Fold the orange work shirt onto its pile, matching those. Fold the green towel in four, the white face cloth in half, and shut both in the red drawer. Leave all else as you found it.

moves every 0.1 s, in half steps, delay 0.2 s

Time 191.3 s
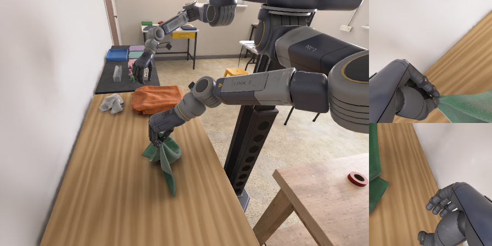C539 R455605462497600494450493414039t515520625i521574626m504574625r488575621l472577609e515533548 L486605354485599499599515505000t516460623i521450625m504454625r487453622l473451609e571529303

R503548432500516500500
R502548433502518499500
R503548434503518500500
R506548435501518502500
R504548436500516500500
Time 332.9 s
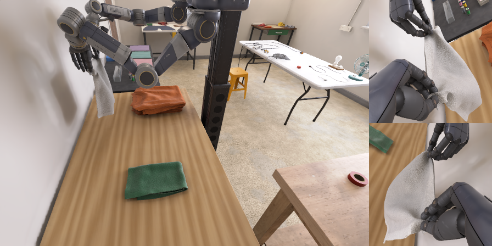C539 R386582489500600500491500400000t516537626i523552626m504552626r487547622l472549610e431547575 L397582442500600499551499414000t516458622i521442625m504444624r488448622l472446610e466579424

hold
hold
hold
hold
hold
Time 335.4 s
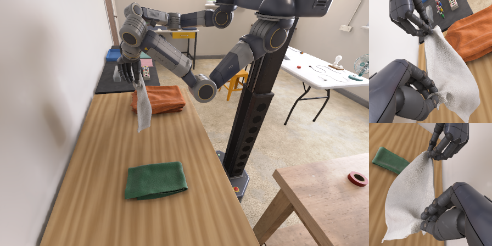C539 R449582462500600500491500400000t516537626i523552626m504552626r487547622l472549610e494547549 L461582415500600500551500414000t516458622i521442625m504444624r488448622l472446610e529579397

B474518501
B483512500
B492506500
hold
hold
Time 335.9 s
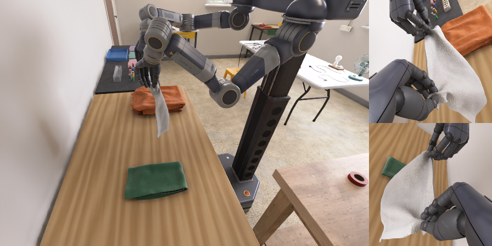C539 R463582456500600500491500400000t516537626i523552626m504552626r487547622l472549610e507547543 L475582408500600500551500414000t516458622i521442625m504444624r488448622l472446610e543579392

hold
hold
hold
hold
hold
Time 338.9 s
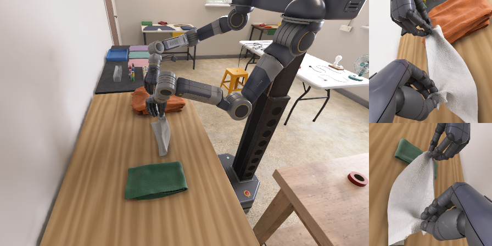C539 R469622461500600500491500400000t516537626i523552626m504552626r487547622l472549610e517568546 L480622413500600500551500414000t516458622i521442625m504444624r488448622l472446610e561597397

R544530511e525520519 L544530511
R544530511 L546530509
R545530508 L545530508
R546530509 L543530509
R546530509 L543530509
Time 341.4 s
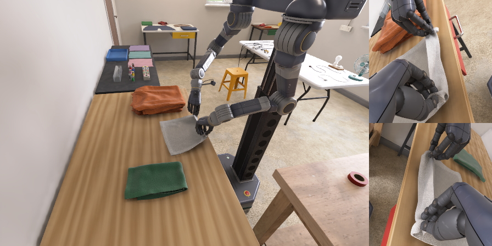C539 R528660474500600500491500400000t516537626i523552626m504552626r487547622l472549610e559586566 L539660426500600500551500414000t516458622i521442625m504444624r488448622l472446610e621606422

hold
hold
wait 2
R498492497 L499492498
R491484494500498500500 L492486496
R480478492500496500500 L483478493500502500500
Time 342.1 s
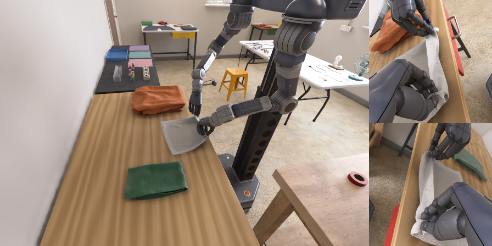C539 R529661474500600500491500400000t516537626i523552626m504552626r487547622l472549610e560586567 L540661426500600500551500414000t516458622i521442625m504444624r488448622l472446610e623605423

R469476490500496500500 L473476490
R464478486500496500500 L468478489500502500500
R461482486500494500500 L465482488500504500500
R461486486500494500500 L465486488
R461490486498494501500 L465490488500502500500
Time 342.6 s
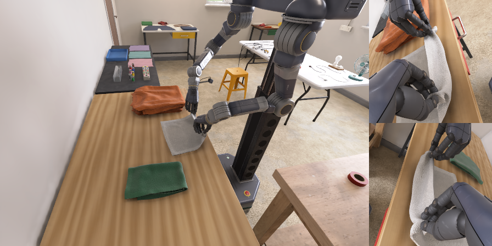C539 R522656472500600500494500400000t516537626i523552626m504552626r487547622l472549610e554585565 L534656424500600500550500413000t516458622i521442625m504444624r488448622l472446610e617607420

R459492487498494501500 L464492486500502500500
R459494487501494502500 L462494485500504500500
R458496486501494502500 L464496486500504500500
R458500486500494500500 L464500486
R460504484500494500500 L464504486501504502500
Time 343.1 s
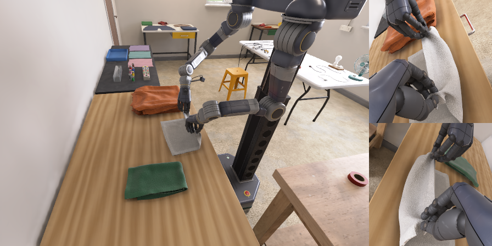C539 R511653468500600500500500400000t517537626i523552626m504552626r487547622l472549610e544585560 L523653421500600500547500412000t516458622i521442625m504444624r488448622l472446610e606609414

R462508485498494501500 L464508486
R462510485498494501500 L465512485500504500500
R461514486500494500500 L466514487500504500500
R462516488501494502500 L466514490498504501500
R462516488501494502500 L466516490498504501500
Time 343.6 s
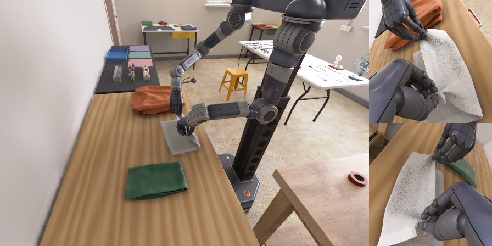C539 R499655464500600500506500400000t517537626i523552626m504552626r487547622l472549610e536585552 L513655417500600500544500410000t517458622i521442625m504444624r488448622l472446610e595609409

R463518489500494500500 L466520490
R464522491498494501500 L467522491501504502500
R467526491498494501500 L470526492
R470528492500494500500 L473528492500502500500
R470530492501494502500 L473530492500502500500
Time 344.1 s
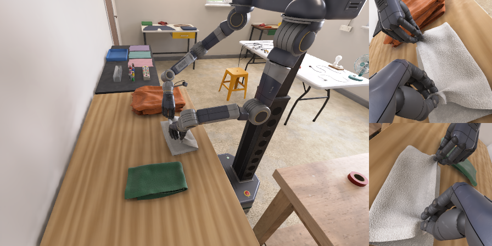C539 R487661461500600500513500401000t517537626i523552626m504552626r487547622l472549610e528586540 L502661414500600500540500408000t517458622i521442625m504444624r488448622l472446610e583607404

R471530494501494502500 L475530493
R478528493 L481526494498502501500
R484522494498498501500 L487522495
R493514497498498501500 L493516497
R499510498 L497510500501500502500
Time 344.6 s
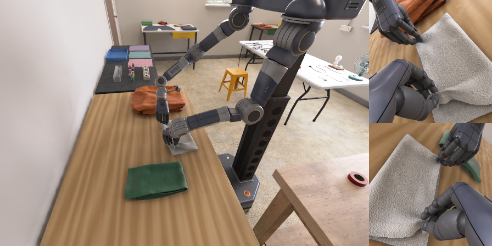C539 R480669459500600500517500402000t517537626i523552626m504552626r487547622l472549610e524586531 L495669413501600500539500408000t517458622i521442625m504444624r488448622l472446610e576605402

L500504500
hold
hold
R500502500 L500502500
R499506498 L498506501
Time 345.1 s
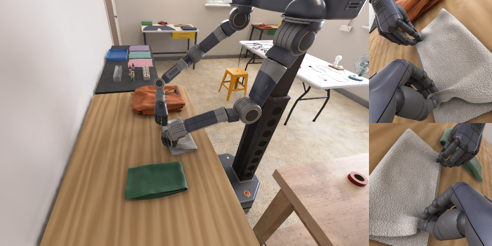C539 R478671458500600500518500402000t517537626i523552626m504552626r487547622l472549610e523586527 L494671412500600500538500408000t517458622i521442625m504445624r488448622l472446610e574604401

R500506497 L497506502
R500506497 L498506504
R502508496 L501506504
R503508498 L501508504
hold
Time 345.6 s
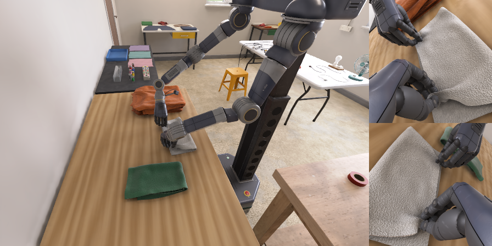C539 R478673458500600500518500402000t517537626i523552626m504552626r487547622l472549610e523586525 L493673413500600500539500408000t517458622i521442625m504445624r488448622l472446610e572603401

hold
hold
R500506507t501523491i497489495m500495497r500502500l500502500 L504502492t500489496i499509497m501501499r499498500l500498500
R498506514t499509496i498502500m500503499r499510501l499506500 L507502485t499500500i499502499m500496501r499492501l500493500
R495506518t499493499i498511500m500513500r499515500l499517501 L507504483t499512502i500493500m500490501r500488500l500489500
R497504520t499487500i499512499m500513500r500516500l500519500 L508504484t499517502i500491500m500488501r500486500l500487500
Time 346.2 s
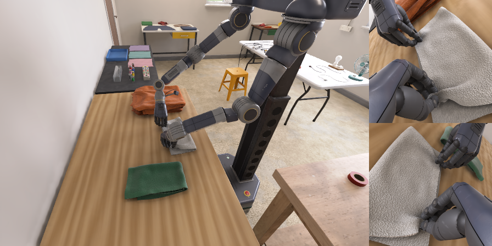C539 R477673458500600499518499402000t516538625i523553626m504552626r487548622l472550610e523586525 L493673412500600500539500408000t517458622i521442625m504444624r487446622l472444610e572603401

R497504517t499484500i499514498m500514500r501510499l501512500e494494502 L507502485t499518502i500491500l500490500
R498502514t499486500i499511498m500511500r501508500l501506499e492494503 L506500488t499514501i500493500r500495500
R497496510t499490499m500509500l501503499 L506496491t499510501i500495500
R501488504t499496500i499504499m500506501 L505488494t499507501
R501474502t500504500i499504500m500504501l500501500 L505474497t500501500i500498500r500503500l500502500
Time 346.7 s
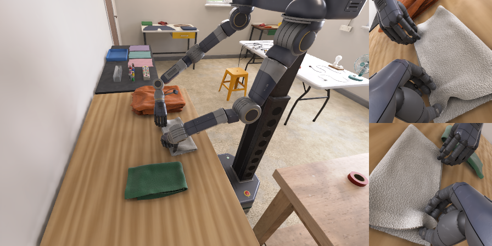C539 R477674462500600499518499402028t515525624i521569625m504568624r488566622l472568610e523586526 L494673409500600500539501408028t515474624i521431625m504432625r487431622l472430610e572603400

R502460503t501515498i500497500m500498500 L503462498t501489499i500504500m500502500r500504500l500504500
R501448504t502522496i500492500m500494499r500499500l500499500 L503452498t502480496i500508499m500504499r500504500
R502448506t502521494i500489499m500493498 L505448497t502476494i499511498m500505498
R503468505t499491502i500499501m500498501r500501500l500501500 L503466498t500505501i500499500m500498500r500496500l500497500
R501488502i501502501m500500501l500501500 Li500496501r500496500
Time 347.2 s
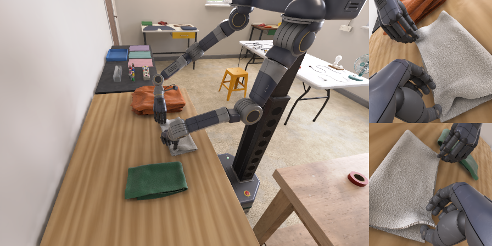C539 R476666462500600500518500402021t516534622i521570624m504571625r488568622l472570609e523584532 L494666408500600500539500408022t515470623i521432625m504433625r487435622l472433610e575604400

Rt499484504
hold
hold
L503498500
R504494502500502500500 L503492500500498500500
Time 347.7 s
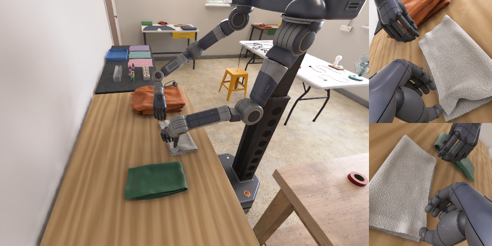C539 R476662463500600500518500402028t515526624i521568625m504568625r488569622l472571609e523583535 L494662407500600500539500408028t515475624i521432625m504432625r487431622l472430610e575604400

R504484502497508500500 L503486498500494500500
R502470506493516500500 L501472494501488502500
R504456509491524501500e521498547 L500458490503482500500
R506446513488528501500e526496555 L498446487503478500500
R507440517488528501500 L497442482502476503500
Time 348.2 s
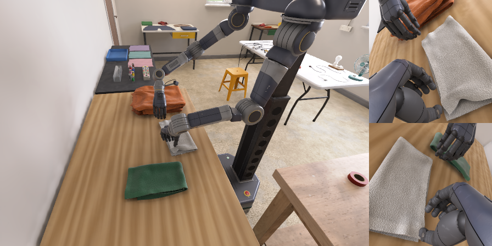C539 R476658463500600497512497401028t515525624i521568625m504568625r488569622l472571609e525583538 L494659407499600500543501410028t515475624i521432625m504432625r487431622l472430610e576605401

R508438519488528501500 L496438476502476503500
R508436519488530501500 L493436473504478502500
R509440520488530501500 L492438474504478502500
R511444519488528501500e539498541 L492442474503478500500
R510450518488528504500 L493448476501478502500
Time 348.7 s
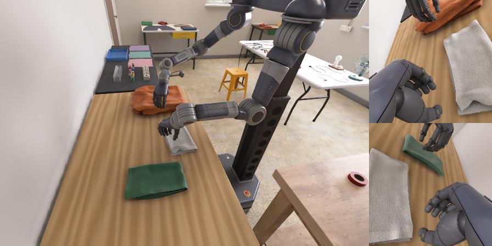C539 R477642468496599487485487402028t515525624i521568625m504568625r488569622l472571609e535583553 L493643402497600503561504421028t515475624i521432625m504431625r487431622l472430610e579605401

R510460515490528507500 L495456479502478503500
R513466515491528509500 L496460481502478503500
R515464514490528510500 L495462479501478504500
R516464516490528510500 L492460479501478504500
R517464517489528508500 L491460477502478503500
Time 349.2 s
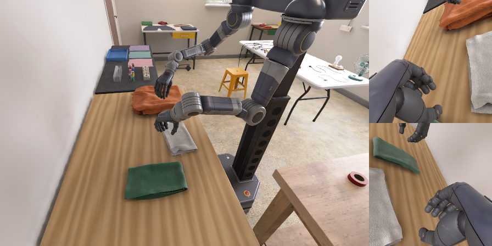C539 R479629473485597478458474413028t515525624i521568625m504568625r488569622l472571609e551586563 L490628395494600504578508437028t515475624i521432625m504431625r487431622l472430610e578605400

R517464517489528508500 L490458472502478503500
R519464516490528510500 L489458471502478503500
R520462518490528510500 L489456471501478504500
R519460521490528510500e573524475 L488456469501478504500
R522460521490528510500e565512481 L487454468502478503500
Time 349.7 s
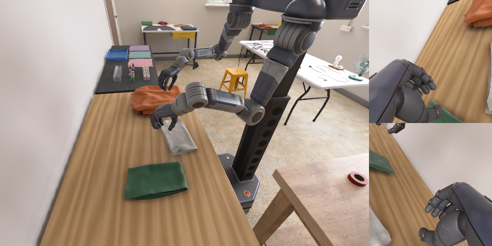C539 R483620476472592474441462429028t515525624i521568625m504568625r488569622l472571609e568593561 L487618389490599504588511453028t515475624i521432625m504431625r487431622l472430610e576604399

R521460522491528509500e550496502 L487454468502478503500
R522462524491528509500e524472534 L486454466501478504500
R523462523490528510500e506454557 L486452466501478504500
R522462521489524508500e498454553 L488456469501480504500
R517468517490520507500e496464537 L489464474501484502500
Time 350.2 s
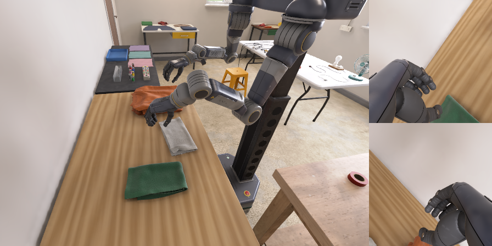C539 R488608483455586476428449453028t515525624i521568625m504568625r488569622l472571609e584591564 L482605379485599503596515475028t515475624i521432625m504431625r487431622l472430610e569601396

R514476512493516505500e496478522 L492472479501488502500
R510482508495512503500e495486513 L495480486501492502500
R506490505e496492508 L499488491
Re497498502 L500494497498498501500
R503498500501502502500
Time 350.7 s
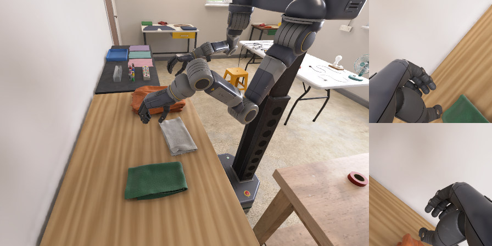C539 R491601487448582477424443468028t515525624i521568625m504568625r488569622l472571609e584585570 L479597373483599503598517487028t515475624i521432625m504431625r487431622l472430610e565598394

hold
R503500500500500500500
B497499500
B487496500
B473493500
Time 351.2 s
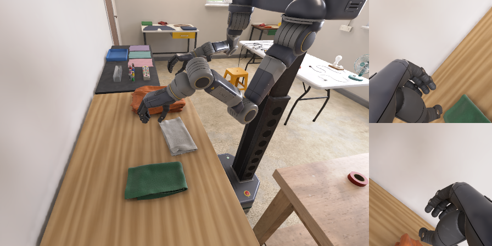C539 R491601487447582478424443468028t515525624i521568625m504568625r488569622l472571609e585585570 L479596373483599502598517487028t515475624i521432625m504431625r487431622l472430610e566599394

B460489500
B450486500
B444484499
B443484499
B446485500
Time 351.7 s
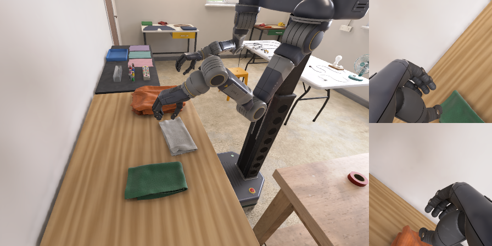C539 R506600494447582478424443468028t515525624i521568625m504568625r488569622l472571609e600585578 L494597380483599502598517487028t515475624i521432625m504431625r487431622l472430610e581599402

B452487500
B462489500
B474493500
B487497500
hold
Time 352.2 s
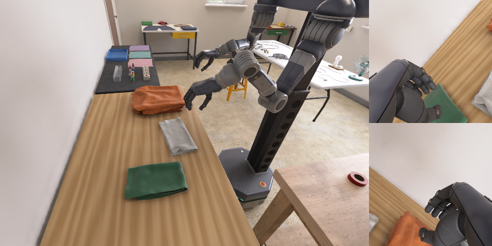C539 R532600509447582478425442469028t515525624i521568625m504568625r488569622l472571609e624585592 L520596395483598502598517487028t515475624i521432625m504431625r487431622l472430610e605599416

hold
hold
hold
hold
hold
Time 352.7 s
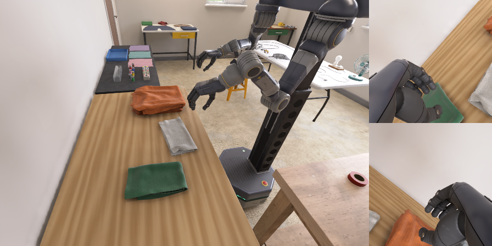C539 R533601510447582478424443468028t515525624i521568625m504568625r488569622l472571609e627585593 L521597396483599502598517487028t515475624i521432625m504431625r487431622l472430610e608599417

hold
hold
hold
hold
R503502500 L503502500
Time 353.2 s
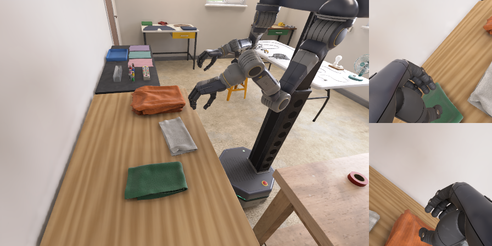C539 R534601510447582478424443468028t515525624i521568625m504568625r488569622l472571609e627585593 L522597396483599502598517487028t515475624i521432625m504431625r487431622l472430610e608599417

R506510501e500512500 L506510501e500512500
R506522501e497526500 L506522501e499524498
R503532500e496536501 L503532500e497534500
R500542500e499540498 L500540500e500540500
R500550500e502542499 L500550500e504544502
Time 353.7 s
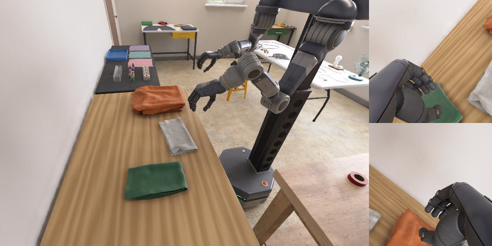C539 R535603510447582478424443468028t515525624i521568625m504568625r488569622l472571609e628588593 L522599396483599502598517487028t515475624i521432625m504431625r487431622l472430610e609601417

R503548500e502542499 L503548500e504544502
R503542500e500542500 L504542499e500542500
R503538500e497542500 L504538499e497540500
R503538500e497542500 L503540500e497540500
R502540499e497542500 L501540502e499540498
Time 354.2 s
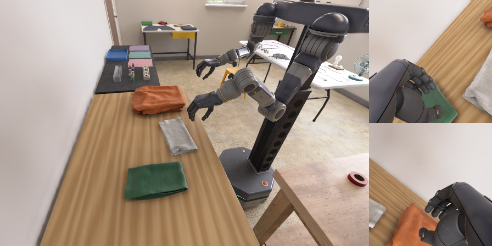C539 R534617510447582478424443468028t515525624i521568625m504568625r488569622l472571609e628601593 L522613396483598502598517487028t515475624i521432625m504431625r487431622l472430610e609615417

R502542499e498540501 L500542500e500540500
R503540500e498540501 L502538499e500540500
R503538500e498540501 L503538500e499540498
R503540500e498540501 L503538500e500540500
R503538500e497540500 L503538500e498540501
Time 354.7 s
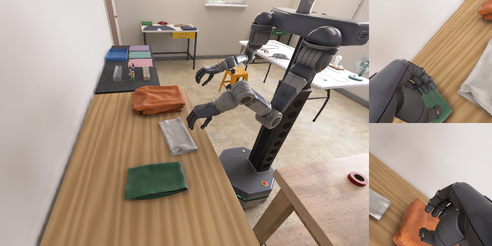C539 R534627510447582478424443468028t515525624i521568625m504568625r488569622l472571609e628610593 L522623396483599502598517487028t515475624i521432625m504431625r487431622l472430610e609624417

R503540500e497542500 L503540500e498540501
R503538500e497542500 L502538499e499540498
R502538499e497542500 L502538499e499540498
R502538499e497542500 L503538500e499540498
R503540500e499542498 L503540500e500540500
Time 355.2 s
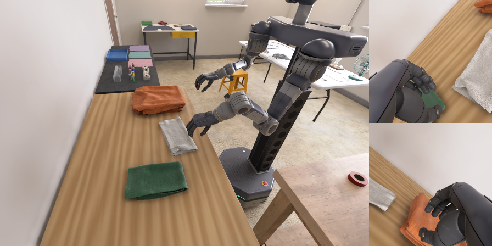C539 R534639510447582478424443468028t515525624i521568625m504568625r488569622l472571609e628621593 L522634396483599502598517487028t515475624i521432625m504431625r487431622l472430610e609635417

R503538500e500542500 L503538500e497540500
R503532500e497542500 L503532500e494538499
R503524500e494536502 L502522499e493532497
R503512500e494520502 L500512500e495516496
hold
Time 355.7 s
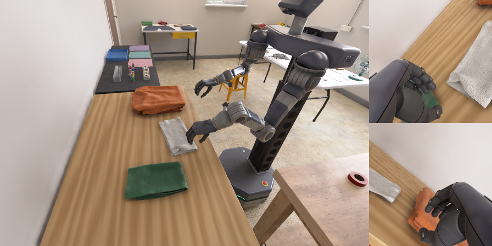C539 R534650510447582478424443469028t515525624i521568625m504568625r488569622l472571609e628635593 L522646396483599502598517487028t515475624i521432625m504431625r487431622l472430610e609648417

L503498500
hold
hold
hold
R500500500
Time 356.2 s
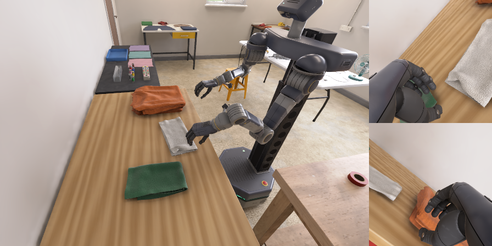C539 R534650510447582478424443468028t515525624i521568625m504568625r488569622l472571609e628635593 L522646396483599502598517487028t515475624i521432625m504431625r487431622l472430610e608649417

R499500498
R497498495500498500500
R493494490498498501500e489510491
R490492485498496501500e488518484
R486492480497496502500e483520483
R483490475496494501500e478522479
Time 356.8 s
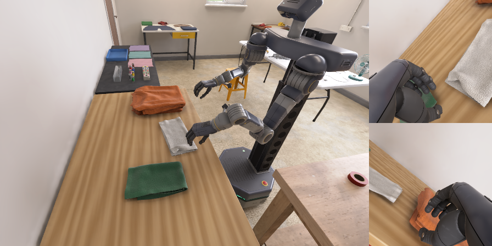C539 R533650509447582477425442468028t515525624i521568625m504568625r488569622l472571609e626636593 L522646396483599502598517487028t515475624i521432625m504431625r487431622l472430610e608649417

R482488471494492499500e476524473
R481484467493492500500e474528470
R481482462491492501500e473530465
R482482457490490500500e475532457
R482480454487488499500e475532451
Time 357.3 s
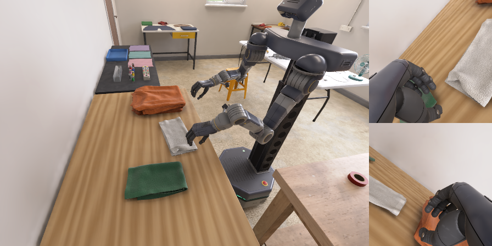C539 R528646501449580469427441466028t515525624i521568625m504568625r488569622l472571609e620642586 L522647396483599502598517487028t515475624i521432625m504431625r487431622l472430610e608649417

R484480450484488499500e478534445
R488480448483488497500e482534439
R491480445481486494500e488532435
R494484450478486493500e494528433
R494490460479490491500e500524437
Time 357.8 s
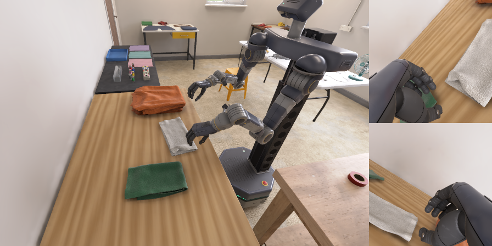C539 R523641486455576453429438466028t515525624i521568625m504568625r488569622l472571609e613651573 L522646396483599502598517487028t515475624i521432625m504431625r487431622l472430610e608649417

R495500472480492485500e503520442
R497510482481494479500e508516445
R499518491483496475500e510514449
R503524498486496473500e513510452
R506530505485498472500e516508457
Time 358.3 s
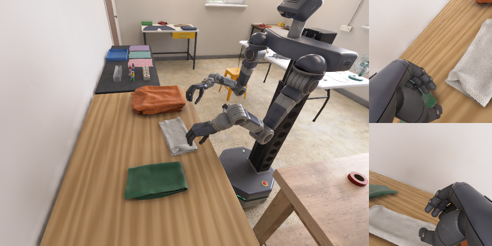C539 R522642477473571435422444472028t515525624i521568625m504568625r488569622l472571609e614658553 L522646396483599502598517487028t515475624i521432625m504431625r487431622l472430610e609649417

R505532514485502472500e520506462
R503534525486506470500e519504467
R504540537489508466500e519502472
R506544543489510466500e520502473
R510550542490514468500
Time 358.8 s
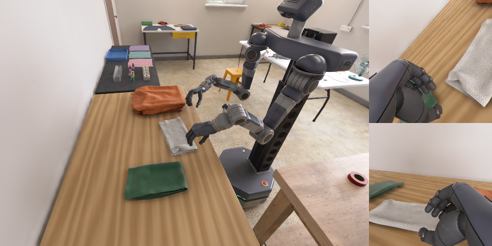C539 R523651481491566426408465480028t515525624i521568625m504568625r488569622l472571609e620660542 L522646396483599502598517487028t515475624i521432625m504431625r487431622l472430610e608649417

R509558538492520474500
R504568534500532490500e561492472
R502570528509536506500e573488478
R508562526517534517500e575484489
R514548530523532523500e571482497
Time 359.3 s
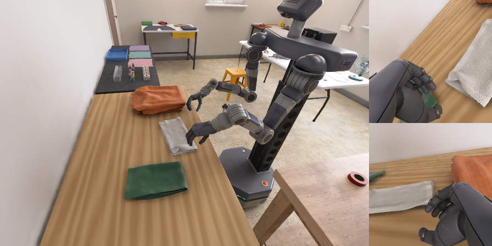C539 R525668490484565425402479503028t515525624i521568625m504568625r488569622l472571609e634658535 L522646396483599502598517487028t515475624i521432625m504431625r487431622l472430610e608649417

R522538531526526523500e567478504
R529536534528522522500e562476508
R535538539529518521500t496498500r499497499e560474512
R539538541529514521500t491493501e558474516
R542534539531510520500t490487503r499493499e553474519
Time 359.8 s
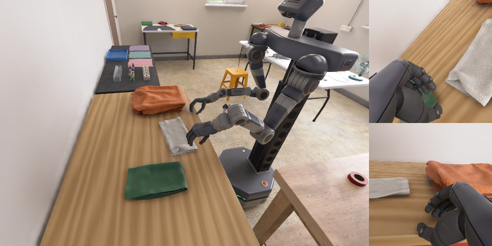C539 R528675498455571446411457518020t524533623i521568625m504568625r489574622l473571609e649653535 L523646396483598502598517487028t515475624i521432625m504431625r487431622l472430610e609648417

R544528535531508520500t487481504r498492499
R543518531527504520500t494492502r498490498
R544508528524502520500t499501500m500496499r498488498
R541494523521500519500t502503500r500494499
R537484518521498519500r501502501
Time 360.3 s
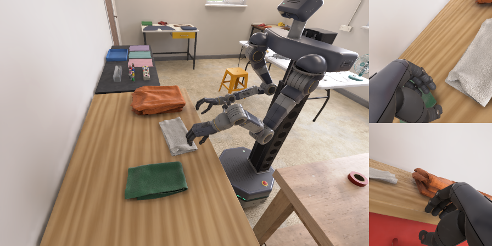C539 R540679509434569472426433507031t513522625i521568625m504569625r487566621l473571609e665644543 L522647396483599502598517487028t515475624i521432625m504431625r487431622l472430610e608649417

R535484515518496519500
R531486510514496517500t500501500
R526486509513496515500
R523488508512496514500r500501500
R519490506510496510500
